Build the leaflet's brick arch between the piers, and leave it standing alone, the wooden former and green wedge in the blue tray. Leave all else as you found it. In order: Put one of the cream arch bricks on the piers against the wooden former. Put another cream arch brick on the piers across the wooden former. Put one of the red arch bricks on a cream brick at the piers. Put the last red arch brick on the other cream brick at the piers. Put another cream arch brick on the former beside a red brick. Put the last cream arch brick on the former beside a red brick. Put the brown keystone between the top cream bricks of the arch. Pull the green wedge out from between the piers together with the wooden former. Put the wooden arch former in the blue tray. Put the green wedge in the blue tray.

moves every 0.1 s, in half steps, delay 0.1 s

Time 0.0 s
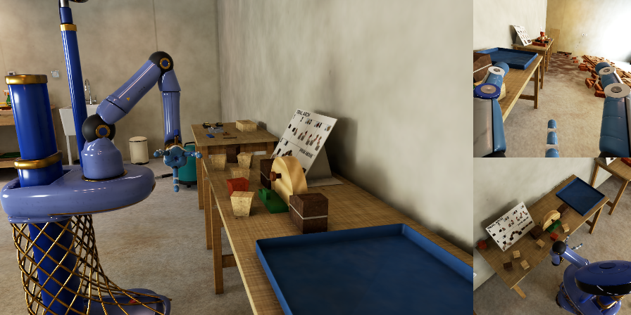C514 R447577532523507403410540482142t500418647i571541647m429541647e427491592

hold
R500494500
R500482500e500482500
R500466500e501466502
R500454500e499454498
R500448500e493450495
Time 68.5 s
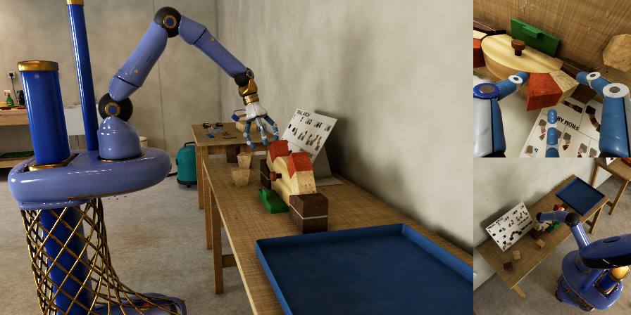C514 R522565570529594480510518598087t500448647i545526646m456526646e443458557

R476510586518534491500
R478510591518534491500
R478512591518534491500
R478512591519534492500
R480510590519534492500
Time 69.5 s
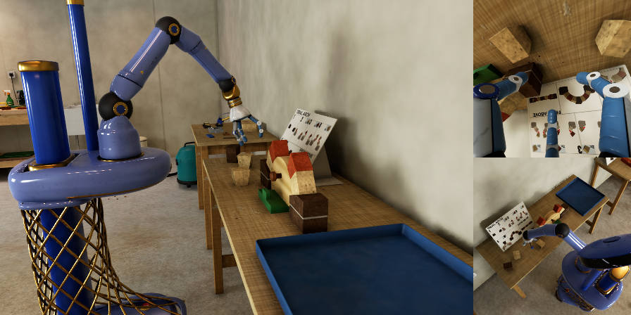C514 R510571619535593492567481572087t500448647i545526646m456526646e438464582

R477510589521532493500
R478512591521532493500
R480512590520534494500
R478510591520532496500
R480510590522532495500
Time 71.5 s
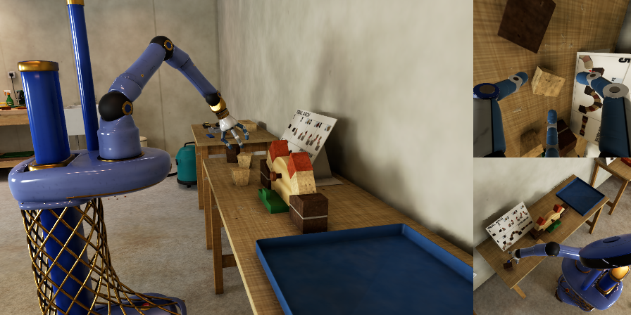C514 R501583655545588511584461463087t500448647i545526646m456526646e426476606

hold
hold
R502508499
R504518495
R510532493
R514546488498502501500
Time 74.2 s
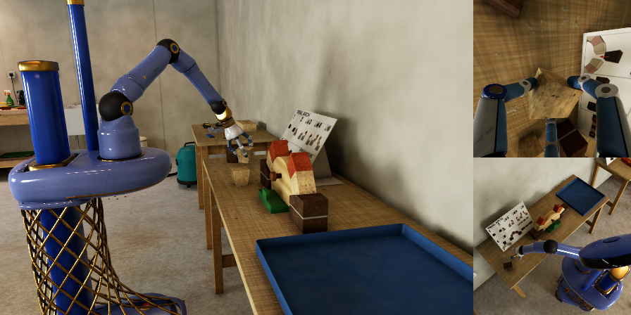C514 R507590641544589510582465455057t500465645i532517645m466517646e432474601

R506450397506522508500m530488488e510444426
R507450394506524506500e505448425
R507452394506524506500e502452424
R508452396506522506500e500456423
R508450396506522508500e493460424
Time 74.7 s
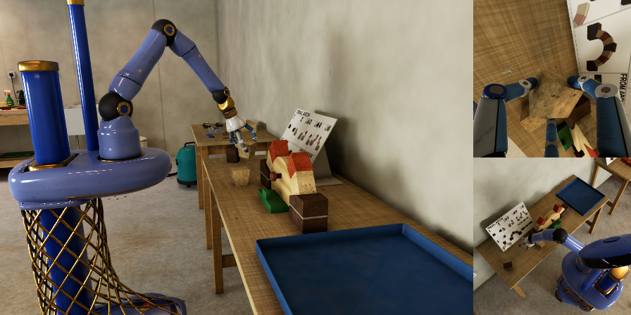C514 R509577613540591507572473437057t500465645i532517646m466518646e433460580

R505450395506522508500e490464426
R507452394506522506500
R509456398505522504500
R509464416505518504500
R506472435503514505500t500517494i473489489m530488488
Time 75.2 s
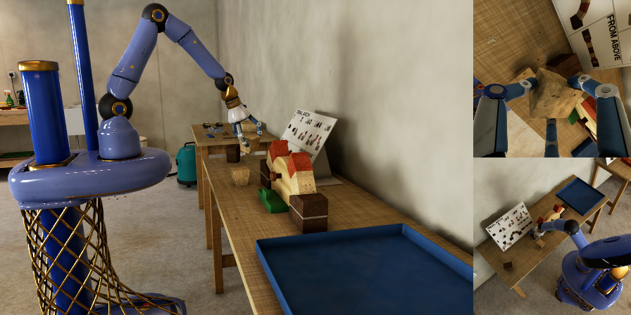C514 R511565585536593505560481422057t500466645i532517646m466518646e430452563

R506476444502512504500
R507476442502514504500
R508472421504518503500
R512466403505520504500
R517464396505522504500
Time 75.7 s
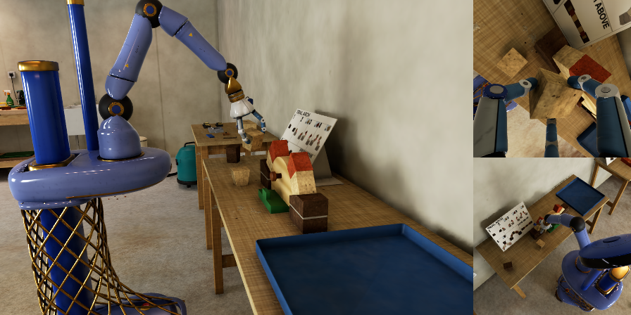C514 R513559566534594503549485414057t500466645i532517645m466518646e428450554

R525468398505522504500
R539480407503522505500
R554490414503524505500
R572500423505524504500i472490489m531488487
R581508427505522504500
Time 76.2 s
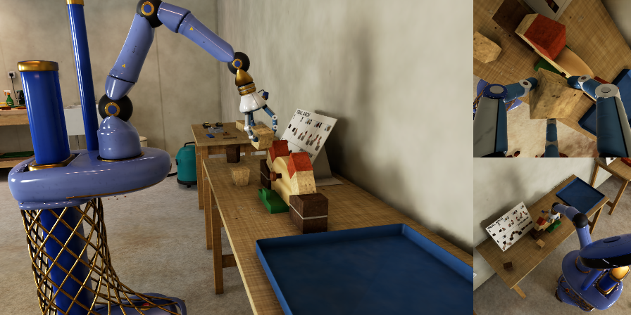C514 R524553541529596500530491405057t500466645i532517645m466518646e437454548

R582514433502522504500
R574518440501524502500
R554520453503522501500
R534522466503516501500
R516516480500512500500t500516495
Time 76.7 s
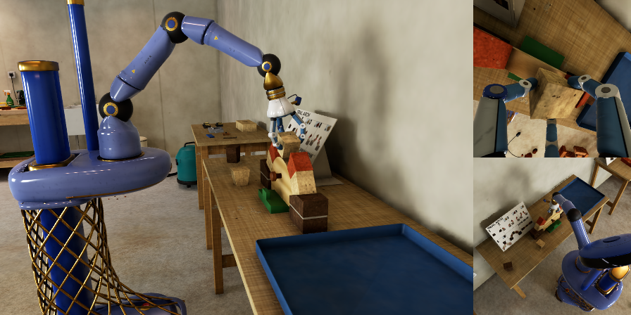C514 R542558525525597498510495401057t500466645i532518645m466518646e454467544

R507510492499508498500
hold
hold
hold
hold
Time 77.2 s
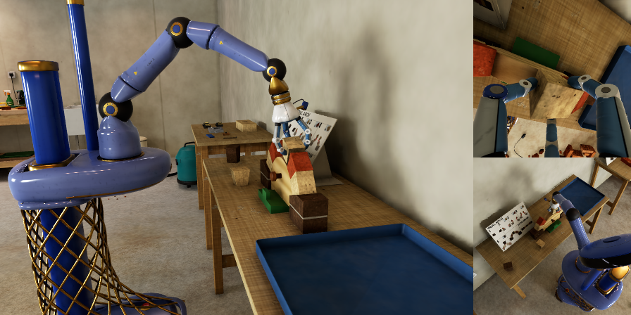C514 R544561523525597497506495400057t500466645i532518645m466518646e456468544

hold
R499500498501500502500t500515495m532488486
R500502496501498506500
R501504493500496509500
R500506491500496509500
R500504491499498507500
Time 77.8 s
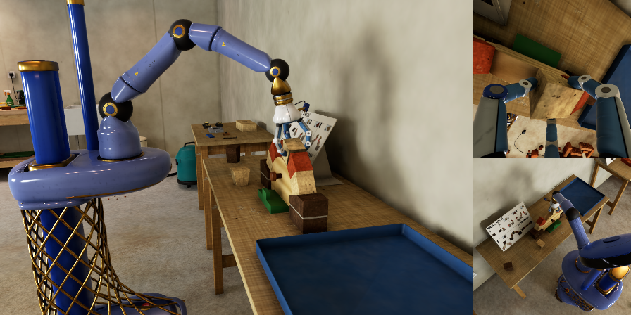C514 R544562522520598498508496400057t500466645i532518645m466518646e458471543

R499506494500500504500
R500506496
R502504495
R501504493
R500498500
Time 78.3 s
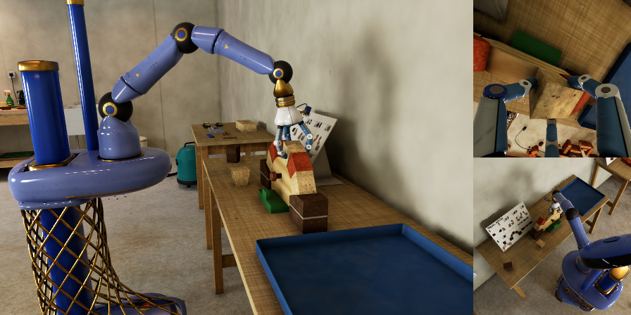C514 R544564521518598498508496400057t500465645i532517645m467518646e459473542

Ri472491489m533488485
R500498500
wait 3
Rt499514496i473490490m531486487
R499500498t500507498i486496496m516494495
Rt500500499i500500501m500500501
Rt500499500i501501500m499501500
Rt500499500i501501500m499501500
Rt500499500m499501499
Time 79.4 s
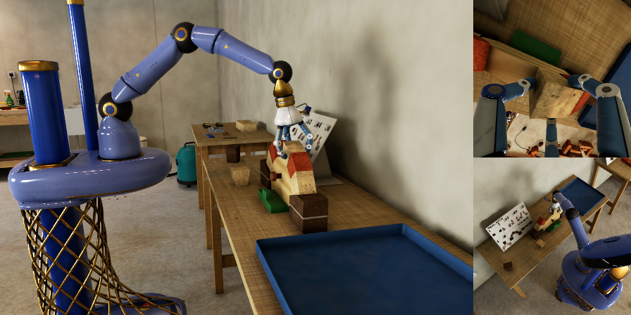C514 R544564521518598498508496400062t500462645i535518646m464519646e459473542

Rt500497500i502502500m498502500
Rt500497500i502502500m498502500
Ri502502500
Rt500498500m500501500
Rt500498501i501502501
Rt500497501
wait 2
R499492503t500496500i502502500m497502501
R499484503t500491500i507505500m492505501
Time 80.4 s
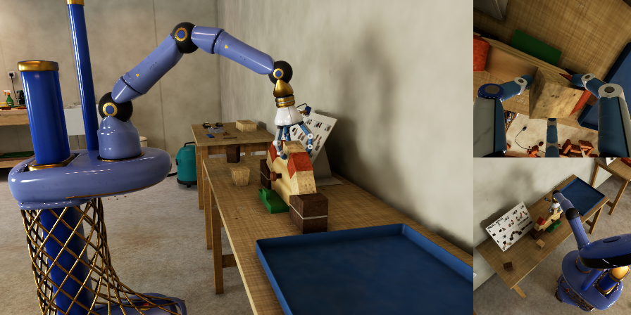C514 R544564521518598498508496400070t500457646i538521647m463521646e459473542

R497470506
R494460510500498500500i505503500m495503500
R482456514499490498500
R469458514496484497500
R450466517495476498500
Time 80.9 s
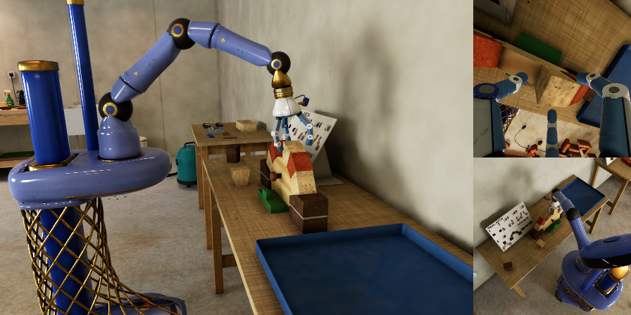C514 R541554523519598498513495401087t500448646i544526647m455526647e453466544

R440476519494470497500
R433484518493466495500
R429488520493462495500
R435496528494462497500
R445506534492464498500
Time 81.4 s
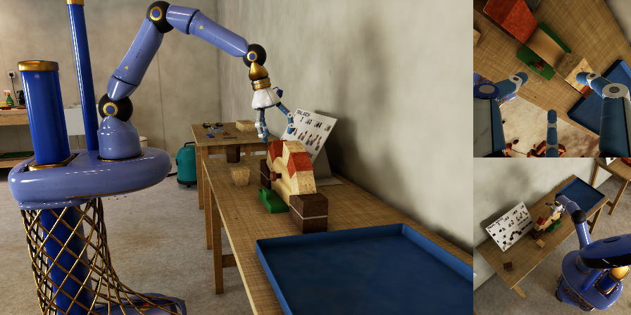C514 R524549528525597498541487410087t500448646i544526647m455526647e435453545

R453520543491464496500
R457530550491464496500
R463534554489464497500
R466534555488464495500
R466534559490464494500
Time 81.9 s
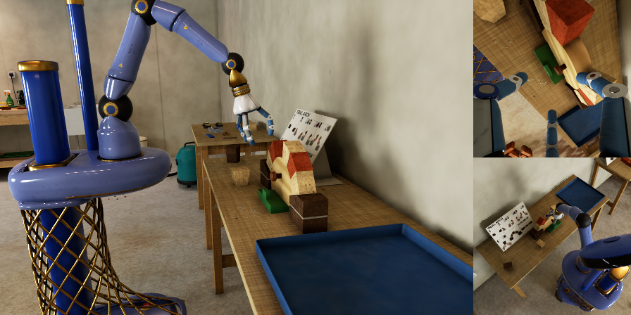C514 R513556541530595498568477431087t500448646i544526647m455526647e427449548

R466534559490464494500
R468532563488464495500
R469530564486464496500
R470528563486464496500
R471528561488464495500
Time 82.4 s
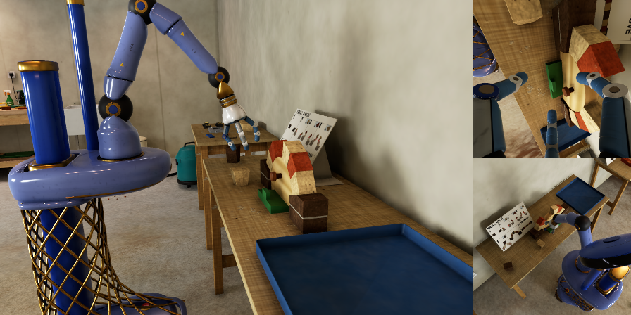C514 R504565558535593498586467460087t500448646i544526647m455526647e425448553

R472530563487466493500
R470530563486466494500
R469530564486464494500
R471528561486466494500
R473530560486466494500
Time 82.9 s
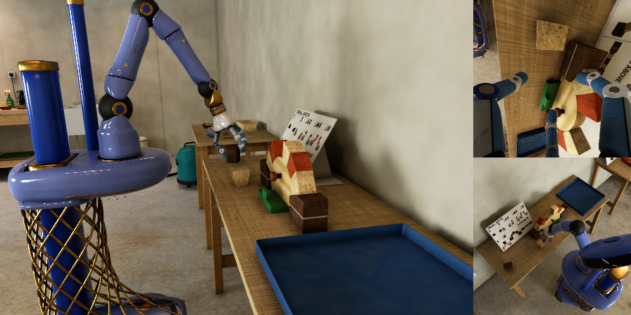C514 R496573575541591499591459495087t500448646i544526647m455526647e423450568

R477532558486466494500
R483530545486470494500
R492526532487476493500
R498520517491484496500
R502514508495490498500
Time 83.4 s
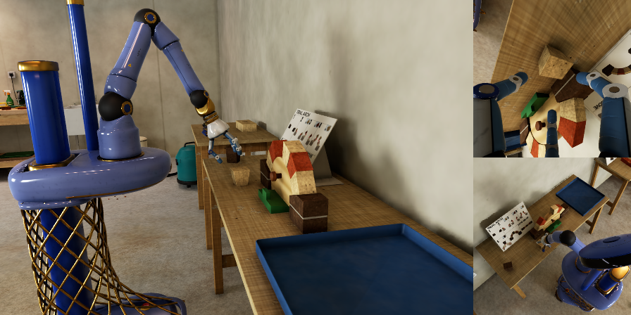C514 R491581587546589499586455525087t500448646i544526647m455526647e419457586

hold
R500500500500498500500
hold
R500500500
hold
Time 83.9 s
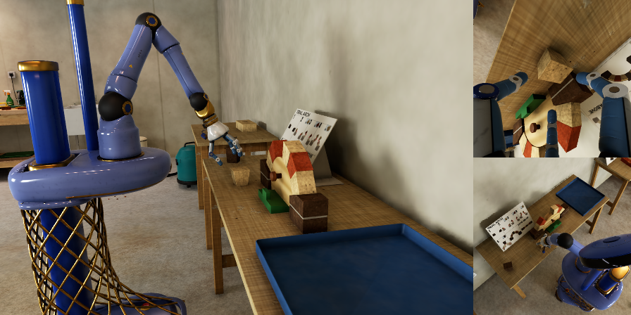C514 R492582587547589499585456528087t500448646i544526647m455526647e419457587

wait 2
R503506501
R508516502
R514534506
R520546507
R523554508
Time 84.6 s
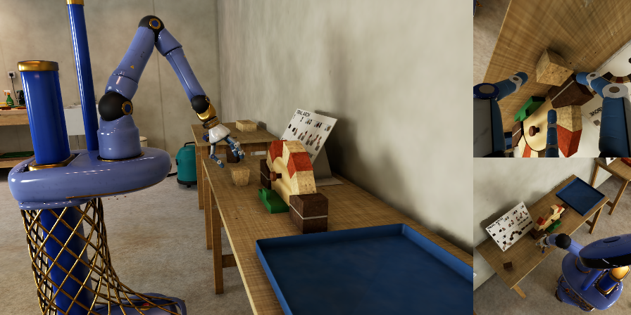C514 R494587588546589499585456528087t500448646i544526647m455526647e424463593

R523556506t500503500i498498500m502499500
R520550503t500509500i493496500m507496500
R515540503t500512500i490494500m510494500
R510524502t500512500i490494500m510494500
R505512502t500512500i490494500m511494500
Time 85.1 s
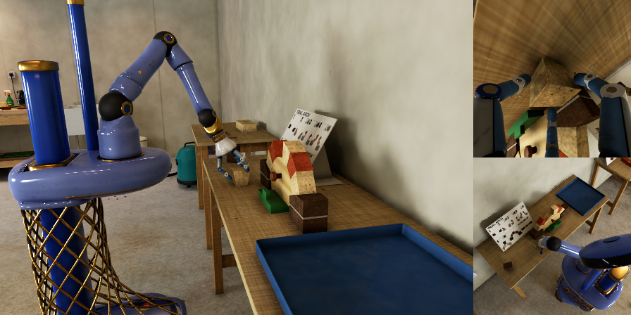C514 R499600590546589499585456528070t500458646i537521647m462522647e432474601

R500506500t500503499i496498499m504498499
Rt500510497i485492496m513492496e493510513
R503502501499500498500t500519494i474485490m524486490
Rt500522492i470483486m529484487
Ri471484487
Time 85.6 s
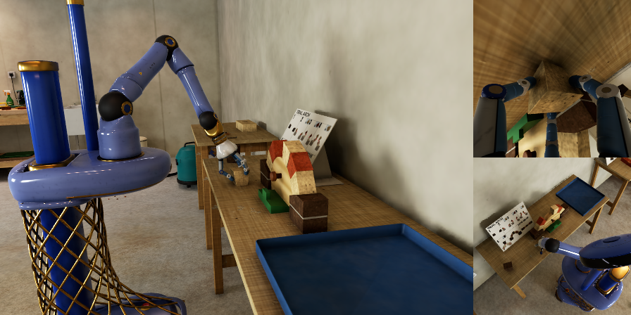C514 R499601590547588499585455528058t500464646i533518646m467518646e431476604

Rm528486488
R500498500t500521493
R500494500500496500500
R499486498498492501500
R499474494495486503500
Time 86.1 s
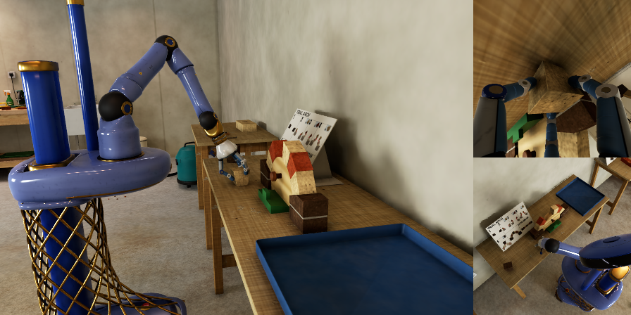C514 R500601590546589500585456530057t500464645i533518646m467517646e431475602

R498462488492480506500
R498448476489472508500
R503440462489468508500m529487488
R507442453491468509500
R510446447491470509500e526448341
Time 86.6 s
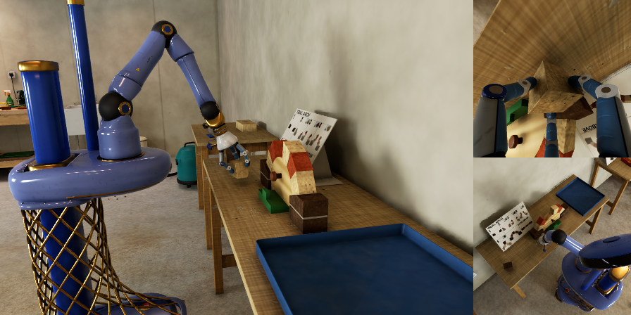C514 R499589584541591502577465552057t500464645i533518646m468517646e435460577

R513444443492472506500e512462348
R510444442492470506500e498474360
R514442438492468506500e487482373
R518440436493466508500e480490386
R524438435493464508500
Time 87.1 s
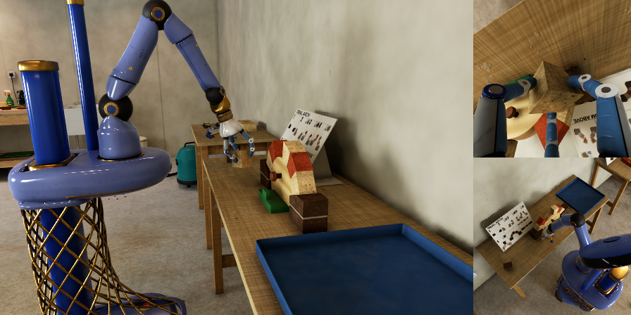C514 R503575568534594504561475575057t500464645i533518646m468518646e434452542

R532438433495462507500
R539438434495462507500
R546440437495462507500
R549446444495462507500
R558460455497464506500
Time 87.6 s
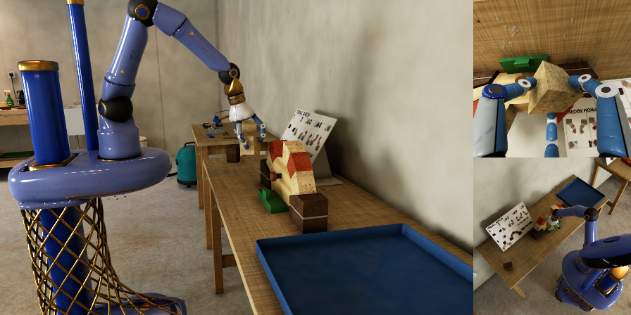C514 R512559551525596508533484593057t500464645i533518646m468518646e432455523

R569472468496464505500
R581486482496464505500
R584498496497464504500i470485487m529488488
R576508502497462504500
R562514505498464501500
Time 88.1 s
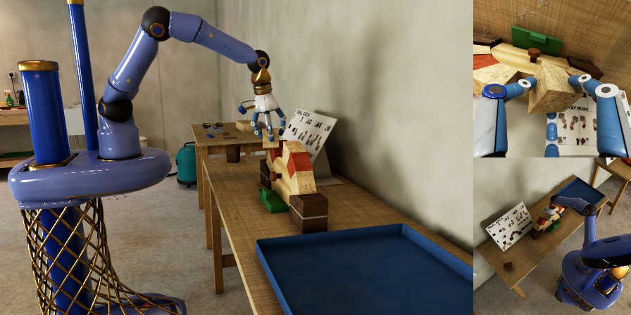C514 R532555545516598512501488599057t500464645i533518646m468518646e450471515

R541516510498470501500
R521516509498476501500
R508512507500484500500
R500506504500492500500
R499502503
